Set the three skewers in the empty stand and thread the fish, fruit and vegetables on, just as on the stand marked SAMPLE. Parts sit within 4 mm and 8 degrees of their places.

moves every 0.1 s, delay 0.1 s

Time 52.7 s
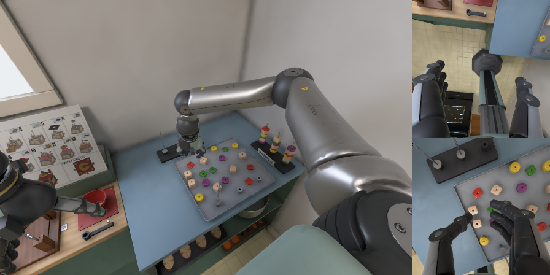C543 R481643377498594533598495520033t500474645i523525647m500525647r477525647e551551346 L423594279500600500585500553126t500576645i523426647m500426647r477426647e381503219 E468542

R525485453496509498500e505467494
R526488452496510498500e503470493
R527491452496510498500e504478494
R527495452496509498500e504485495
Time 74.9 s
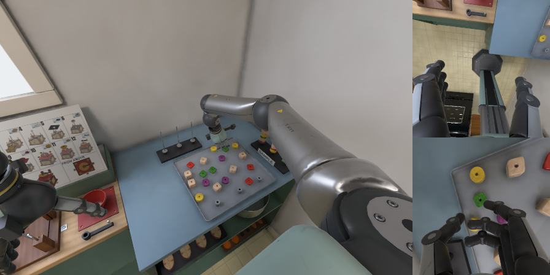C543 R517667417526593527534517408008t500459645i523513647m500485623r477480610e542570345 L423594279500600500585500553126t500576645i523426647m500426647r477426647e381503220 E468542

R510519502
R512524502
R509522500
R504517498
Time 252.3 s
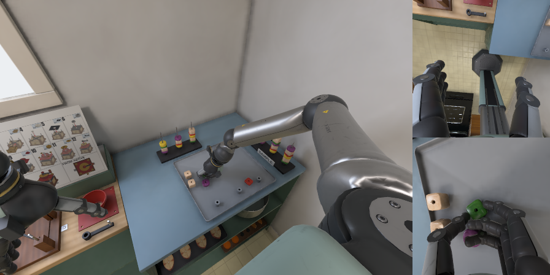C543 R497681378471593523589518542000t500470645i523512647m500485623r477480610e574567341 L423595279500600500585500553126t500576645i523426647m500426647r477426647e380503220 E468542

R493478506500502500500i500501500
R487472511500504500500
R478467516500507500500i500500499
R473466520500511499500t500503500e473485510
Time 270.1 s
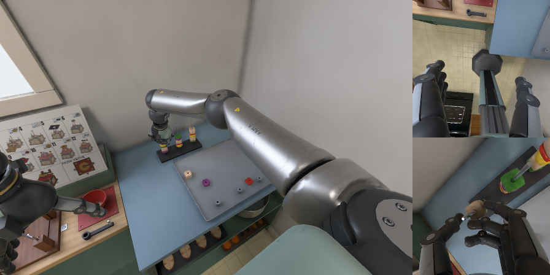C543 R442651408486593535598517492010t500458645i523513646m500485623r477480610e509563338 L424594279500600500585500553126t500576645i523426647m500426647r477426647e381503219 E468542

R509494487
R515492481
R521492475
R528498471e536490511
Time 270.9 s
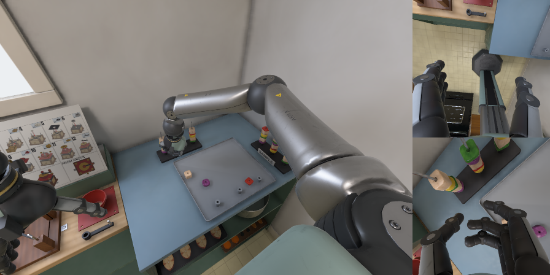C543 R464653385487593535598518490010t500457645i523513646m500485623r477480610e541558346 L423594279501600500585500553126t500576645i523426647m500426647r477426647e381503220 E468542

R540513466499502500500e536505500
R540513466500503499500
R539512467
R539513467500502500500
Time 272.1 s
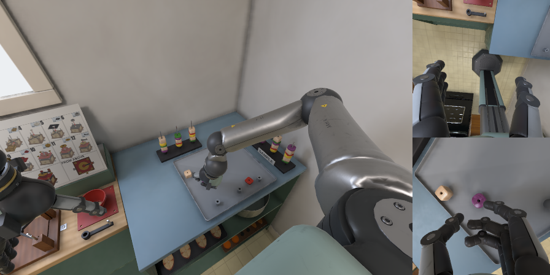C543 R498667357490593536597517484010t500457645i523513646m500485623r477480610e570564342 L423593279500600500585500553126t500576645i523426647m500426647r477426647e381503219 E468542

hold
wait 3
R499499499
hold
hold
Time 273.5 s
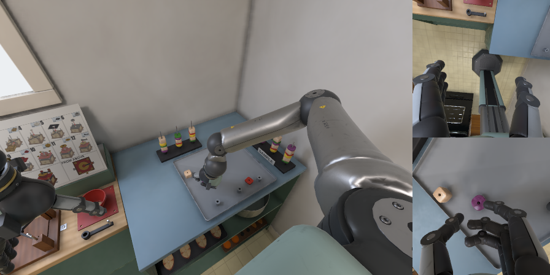C543 R498670359490593536597517484010t500457645i523513646m500485623r477480610e570565342 L423593279500600500585500553126t500576645i523426647m500426647r477426647e381503219 E468542

R501517505
R500512501500500501500
R500509498
R500504498
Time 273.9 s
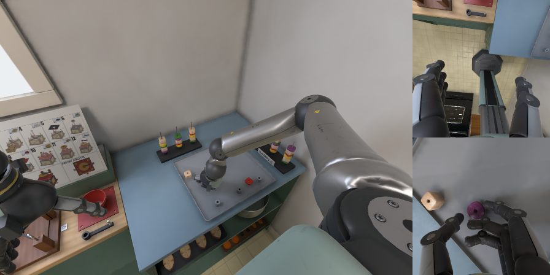C543 R499679362489593535597517484010t500457645i523513646m500485623r477480610e569569342 L423594279500600500585500553126t500576645i523426647m500426647r477426647e381503220 E468542

R500501499
hold
hold
hold
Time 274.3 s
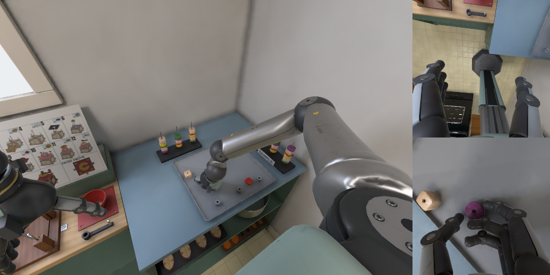C543 R499680362489593535597517484010t500457645i523513646m500485623r477480610e569570342 L423594279500600500585500553126t500576645i523426647m500426647r477426647e381503220 E468542

Rt500506500
hold
Rt500506500
Rt500505500
Rt500505500
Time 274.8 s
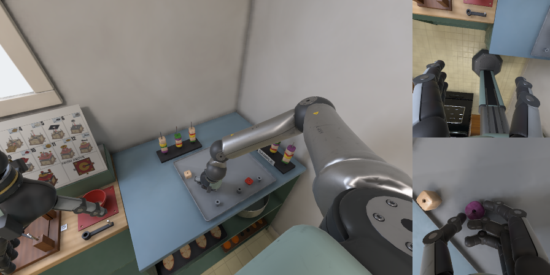C543 R499680362489593536597517484004t500463645i523513646m500485623r477480610e569570342 L423594279500600500585500553126t500576645i523426647m500426647r477426647e381503220 E468542

Rt500505500
Rt500505500
Rt500505500
Rt500505500i500499501
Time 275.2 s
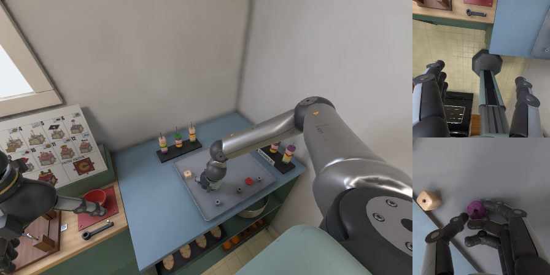C543 R499680362489593536597517484000t500467645i523514646m500485623r477480610e569570342 L423594279500600500585500553126t500576645i523426647m500426647r477426647e381503220 E468542

Ri500498500
hold
Ri500497499
R501498499i500496499
R500493499
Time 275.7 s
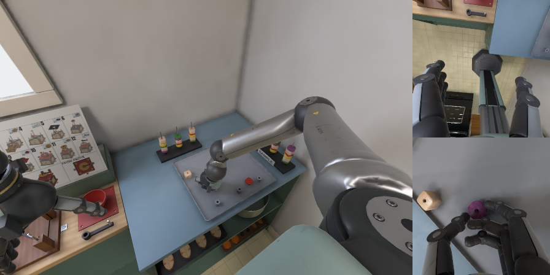C543 R499680362489593536597517484000t500469646i523514647m500485623r477480610e569570342 L423594279500600500585500553126t500576645i523426647m500426647r477426647e381503220 E468542

R499485502
R496477511
R492471521
R488468531
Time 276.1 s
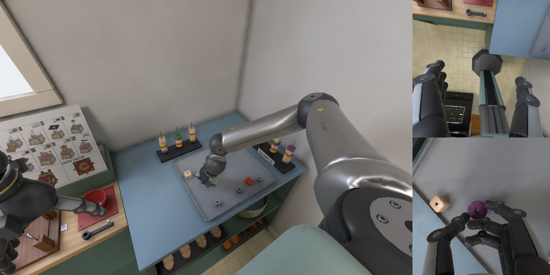C543 R497672366489593536597518484000t500469646i523514647m500485623r477480610e570567342 L423594279500600500585500553126t500576645i523426647m500426647r477426647e381503220 E468542

R486468538
R484468542e484483506
R484470542
R484470542
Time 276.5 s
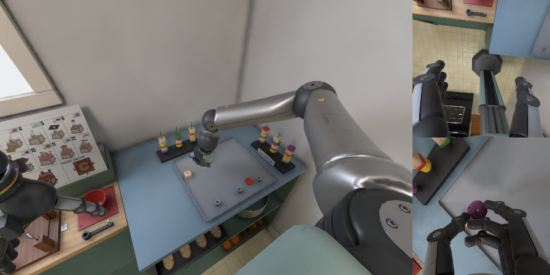C543 R491658383489593535597518484000t500469646i523514647m500485623r477480610e566560344 L423594279500600500585500553126t500576645i523426647m500426647r477426647e381503220 E468542

R485470542
R485470542
R485471541
R485473539
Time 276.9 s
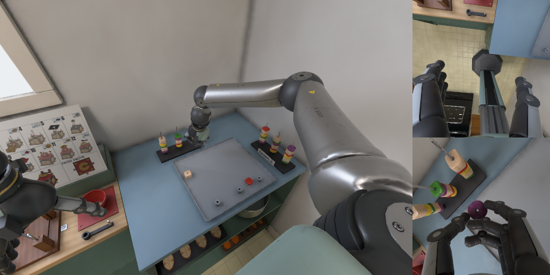C543 R484646402489593535597517484000t500469646i523514647m500485623r477480610e557555346 L423594279500600500585500553126t500576645i523426647m500426647r477426647e381503220 E468542

R487475535
R490480526
R493485518
R496490512
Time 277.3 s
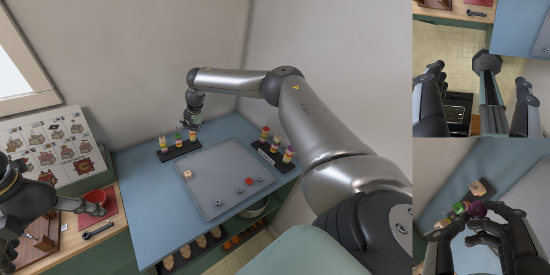C544 R479635417489593535597517484000t500469646i523514647m500485623r477480610e543551346 L424594279500600500585500553126t500576645i523426647m500426647r477426647e381503219 E468542

R497493508
R498495504
R499496502
R500498501
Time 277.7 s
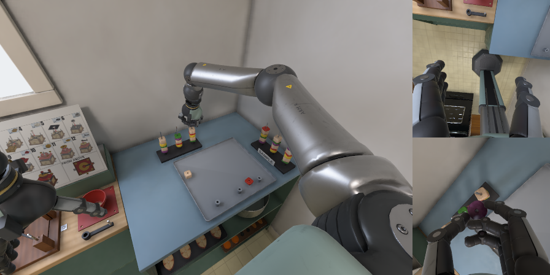C544 R478633420489593536597518484000t500469646i523514647m500485623r477480610e540551346 L423594279500600500585500553126t500576645i523426647m500426647r477426647e381503219 E468542

hold
hold
R501499498
hold
hold
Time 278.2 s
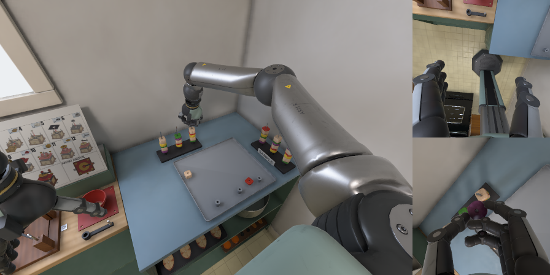C544 R478633421489593536597518484000t500469646i523514647m500485623r477480610e539551346 L423594279500600500585500553126t500576645i523426647m500426647r477426647e381503219 E468542

hold
R501499504
R501500511
R501500514
R501499514
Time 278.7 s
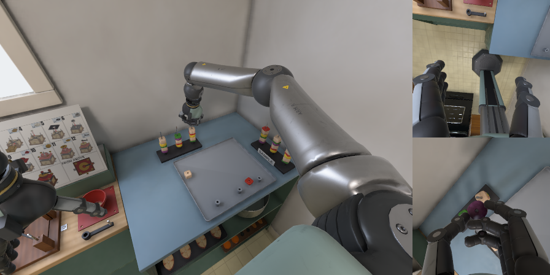C543 R478633423489593536597518484000t500469646i523514647m500485623r477480610e537551346 L423594279500600500585500553126t500576645i523426647m500426647r477426647e381503219 E468542

R501499510
R502499505
R501501501
R501504499
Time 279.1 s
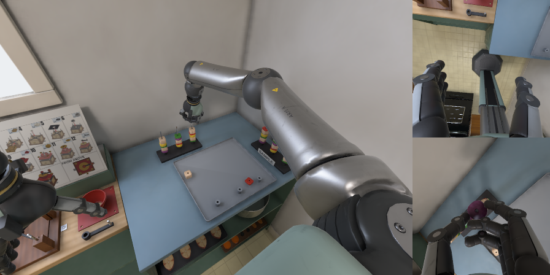C544 R478634429489593536597518484000t500469646i523514647m500485623r477480610e532553345 L424594279500600500585500553126t500576645i523426647m500426647r477426647e381503219 E468542

R501505498
R501505498
R501505498
R501506498
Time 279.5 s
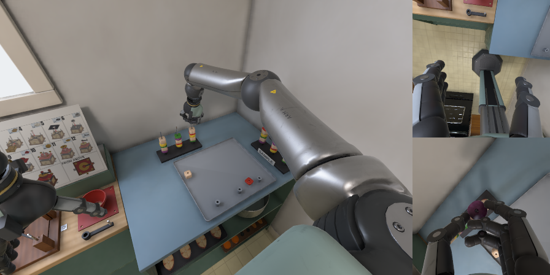C544 R478636429489593536597518484000t500469646i523514647m500485623r477480610e531554345 L423594279500600500585500553126t500576645i523426647m500426647r477426647e381503219 E468542

R501512498
R501518498
R501520498
R500518498
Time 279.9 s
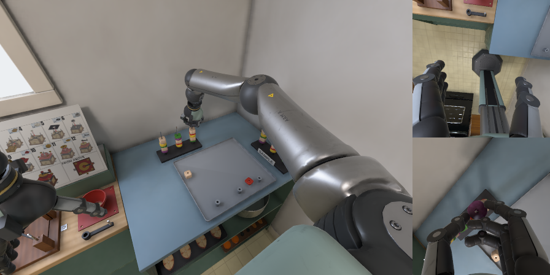C543 R478643429489593536597518484000t500469646i523514647m500485623r477480610e530558345 L423594279500600500585500553126t500576645i523426647m500426647r477426647e381503219 E468542

R500513498
R500507498
hold
hold
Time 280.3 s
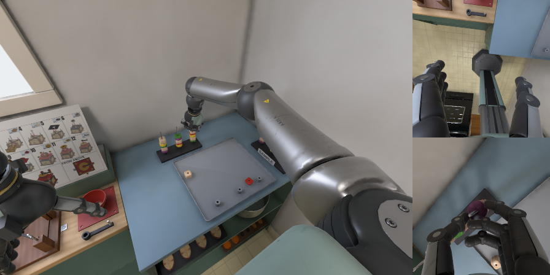C544 R478648429489593536597518484000t500469646i523514647m500485623r477480610e530561345 L424594279500600500585500553126t500576645i523426647m500426647r477426647e381503219 E468542

hold
hold
hold
Rt500494500i500502500
Rt500493501
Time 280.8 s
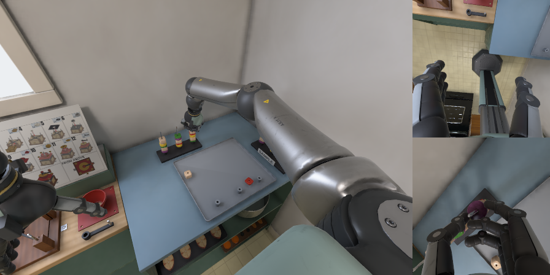C543 R478648429489593536597518484000t500468646i523514647m500485623r477480610e530561345 L423594279500600500585500553126t500576645i523426647m500426647r477426647e381503219 E468542

Rt500492501
R501499498t500494500i500502500
hold
Rt500498499i500502500
Rt500500499
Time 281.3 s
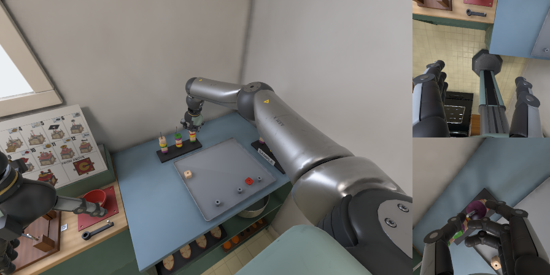C544 R478648429489593536597518484007t500460646i523517647m500485623r477480610e530561345 L424594279500600500585500553126t500576645i523426647m500426647r477426647e381503219 E468542

Ri500501499
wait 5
R501498497
hold
R501499498
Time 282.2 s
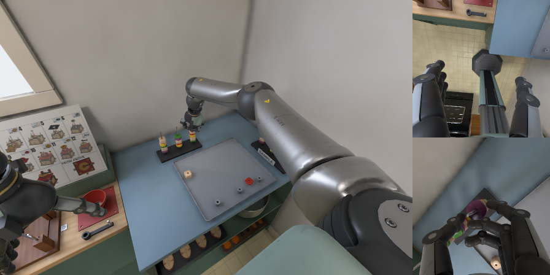C544 R478648429489593536597518484007t500461645i523518646m500485623r477480610e530561345 L424594279500600500585500553126t500576645i523426647m500426647r477426647e381503219 E468542

hold
R501499497
R504495493
R506492487
R506493480500502500500
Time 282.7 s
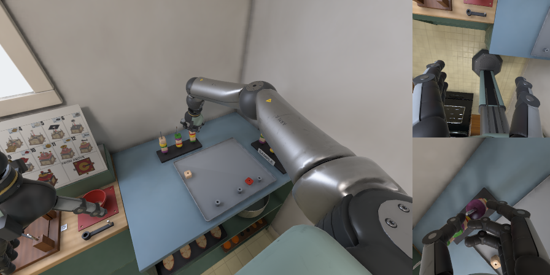C544 R479647427489593536597518484007t500461645i523518646m500485623r477480610e535559346 L424594279500600500585500553126t500576645i523426647m500426647r477426647e381503219 E468542

R504495475500505500500
R499500471500510500500
R495505467500516499500
R492507468500518499500
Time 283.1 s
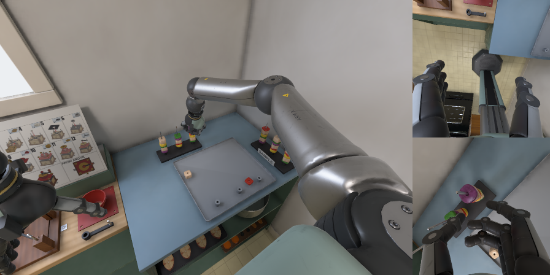C543 R480647416493593537595518473007t500461645i523518646m500485623r477480610e541558346 L423594279500600500585500553126t500576645i523426647m500426647r477426647e380503219 E468542

R492507471499518500500
R493506475499518500500
R494506476500518499500e479503498
R493506477500518500500
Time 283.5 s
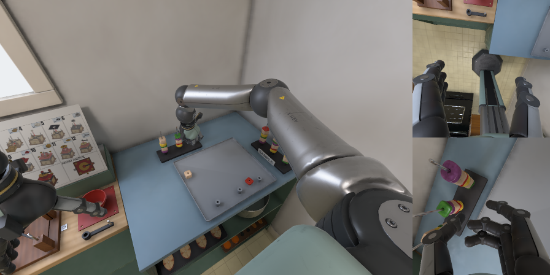C543 R477650404504593537583517447007t500461645i523518646m500485623r477480610e535560346 L423594279500600500585500553126t500576645i523426647m500426647r477426647e381503219 E468542

R493505479500519500500
R493507479500519499500e471504495
R492507479500518499500e469498494
R492506479500518500500e470495493 Le500499503
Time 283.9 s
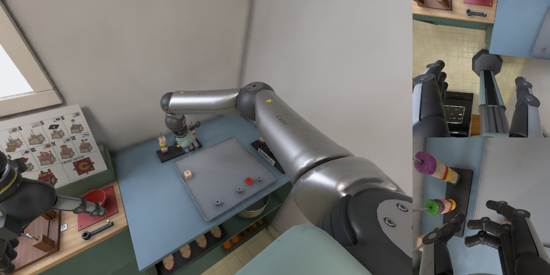C543 R474653395515593535565517426007t500461645i523518646m500485623r477480610e525560344 L423593279500600500585500553126t500576645i523426647m500426647r477426647e381503219 E468542

R493505479500518500500e472496492
R494506479500518500500e470498492
R494509479500519499500e470499489
R493508478500519500500e471501489 Le501501501
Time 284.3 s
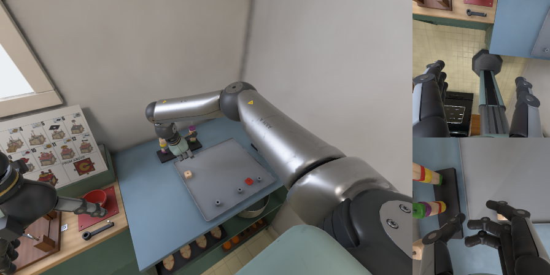C543 R471657386523593529543517411007t500461645i523518646m500485623r477480610e514559341 L424594279500600500585500553126t500576645i523426647m500426647r477426647e381503219 E468542

R493508476500518500500e474505490
R493510475500517500500e474503488
R495514476500515499500e475506487
R496510482500510500500
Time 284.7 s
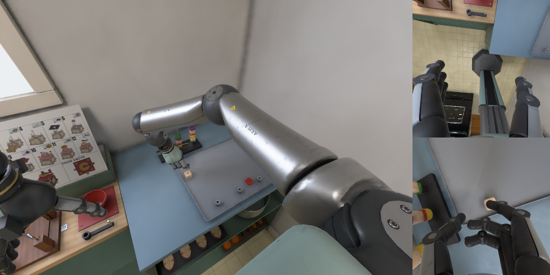C543 R468661377530593523520518404007t500461645i523518646m500485623r477480610e506560337 L424594279500600500585500553126t500576645i523426647m500426647r477426647e381503220 E468542

R499508488500505500500
R500506494
R501504497500501500500
R501502499
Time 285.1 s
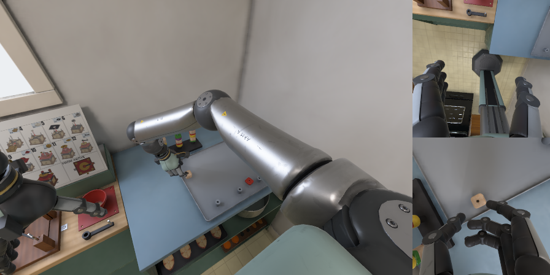C543 R467666372532592520510518402007t500461645i523518646m500485623r477480610e502562335 L424594279500600500585500553126t500576645i523426647m500426647r477426647e381503220 E468542

R501500499
hold
hold
hold
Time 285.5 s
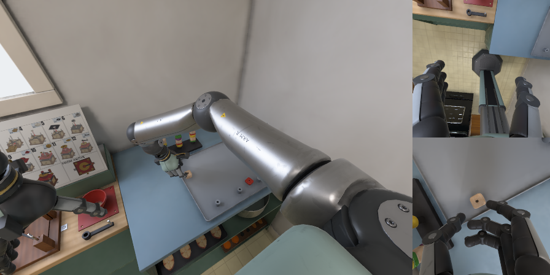C543 R467666372532592520510518402007t500461645i523518646m500485623r477480610e502562335 L424594279500600500585500553126t500576645i523426647m500426647r477426647e381503220 E468542

hold
R502499500
hold
R502500500
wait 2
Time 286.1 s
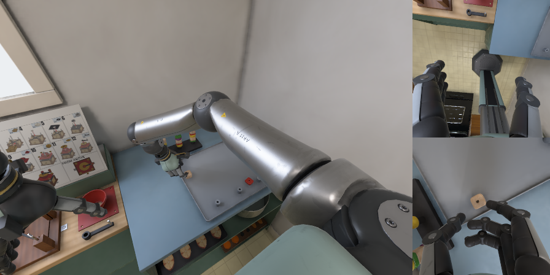C543 R467666372532592520510518402007t500461645i523518646m500485623r477480610e502562335 L424594279500600500585500553126t500576645i523426647m500426647r477426647e381503220 E468542

hold
Ri500498501
hold
hold
Ri500497500
Ri500497499
hold
hold
Ri500499500
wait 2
R504504500
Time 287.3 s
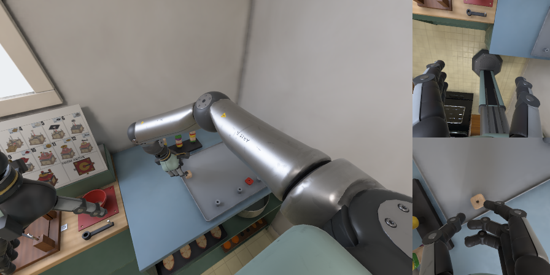C543 R467666372532592520510518402007t500461645i523513647m500485623r477480610e502562335 L424594279500600500585500553126t500576645i523426647m500426647r477426647e381503220 E468542

R508509502
R511515503
R511519503
R507518501
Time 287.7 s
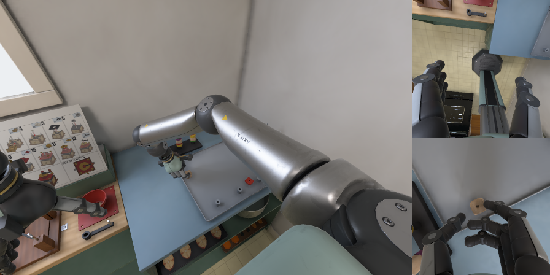C543 R470673374533592520510518402007t500461645i523513647m500485623r477480610e504566336 L424594279500600500585500553126t500576645i523426647m500426647r477426647e381503220 E468542

R503513499
R501508498
R500504499
hold
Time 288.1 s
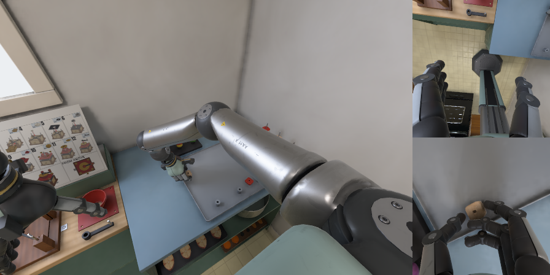C543 R471677374533592520510518402007t500461645i523513647m500485623r477480610e503570335 L424594279500600500585500553126t500576645i523426647m500426647r477426647e381503220 E468542

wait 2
Rt500505500
hold
Rt500505500
Rt500505500
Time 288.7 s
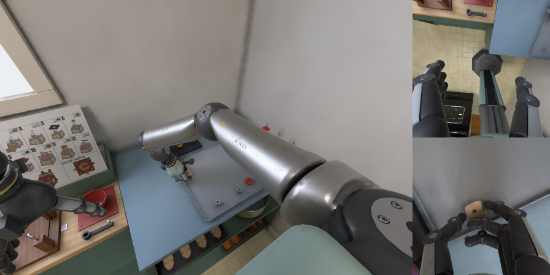C543 R471677374532592520510518402003t500464645i523513647m500485623r477480610e503570335 L424594279500600500585500553126t500576645i523426647m500426647r477426647e381503219 E468542

Rt500505500
hold
Rt500504500
Rt500504500
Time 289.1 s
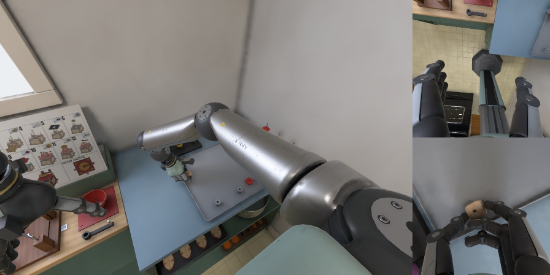C543 R471677374532592520510518402000t500468645i523513647m500485623r477480610e503570335 L424594279500600500585500553126t500576645i523426647m500426647r477426647e381503219 E468542

Rt500504500
Rt500504500
Rt500504500
Rt500504500i500499500
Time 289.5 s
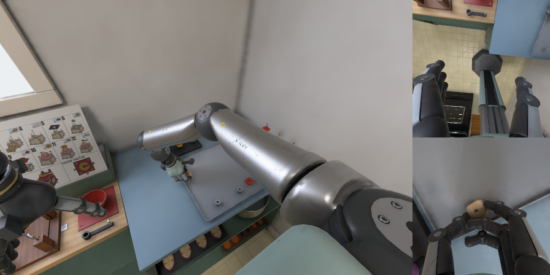C543 R471677374532592520510518402000t500472645i523514647m500485623r477480610e503570335 L424594279500600500585500553126t500576645i523426647m500426647r477426647e381503220 E468542

hold
R501493499i500497499
R501485501500499500500
R498476507500495500500i500496499
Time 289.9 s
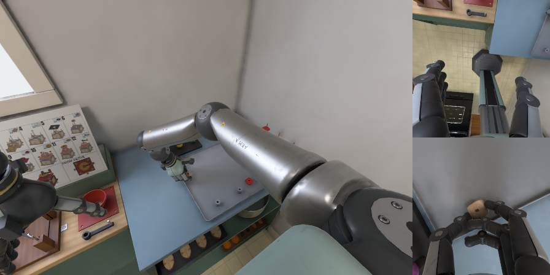C543 R471675374532592520510518402000t500474646i523514647m500485623r477480610e504567335 L424594279500600500585500553126t500576645i523426647m500426647r477426647e381503219 E468542

R496471513500491500500
R495471516499486500500
R496475516499483500500
R496478515500482501500
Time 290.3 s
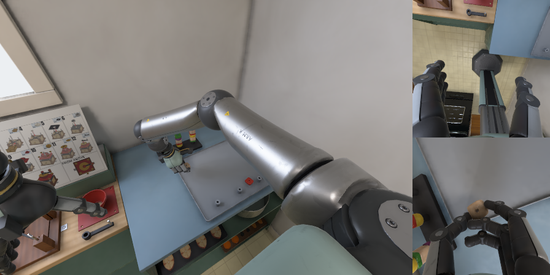C543 R468664380529593524526517405000t500473646i523514647m500485623r477480610e506559337 L424594279500600500585500553126t500576645i523426647m500426647r477426647e381503220 E468542

R496480514500482501500
R497482513500483500500e506483502
R496483512500482500500
R497484512500482501500
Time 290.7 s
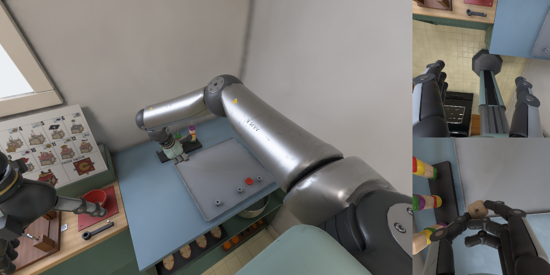C543 R466656386521593531551517415000t500473646i523514647m500485623r477480610e510551339 L424594279500600500585500553126t500576645i523426647m500426647r477426647e381503219 E468542

R498484513500482501500e515495506
R498484513500482501500e515498506
R498485513500482500500e515499505
R497483513501482500500e515500505
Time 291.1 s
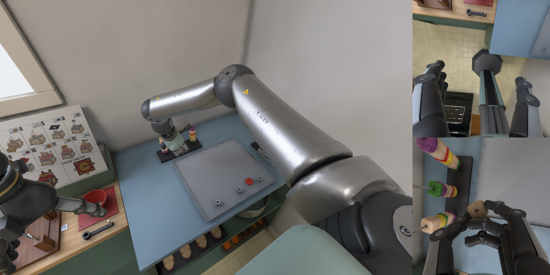C543 R464649392511593535572517433000t500473646i523514647m500485623r477480610e517548341 L424594279500600500585500553126t500576645i523426647m500426647r477426647e381503219 E468542

R497483514501483501500e515500505
R497483514500482501500
R497482516500482500500
R496482517500482500500
